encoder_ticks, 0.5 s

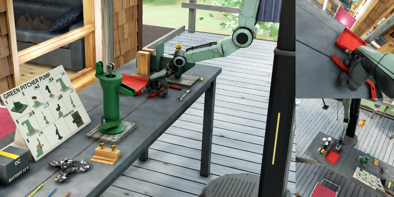R joints -8 -1 73 -18 -37 28, 543 44 778, 0 0 -100, 99 -17 0, 17, tips 22 31 129, 23 82 130, 8 53 89, -14 48 80. Torso joints 843. Base. Camera -402 2272 1761, 38 -84 -38, -91 -41 1
1959,2037,2873,1847,1626,2372,17,22,31,129,23,82,130,8,53,89,-14,48,80,843,0,0,2048

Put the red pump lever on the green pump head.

1960,2036,2873,1847,1627,2371,7,22,36,129,24,72,131,8,53,90,-14,48,80,843,0,0,2048
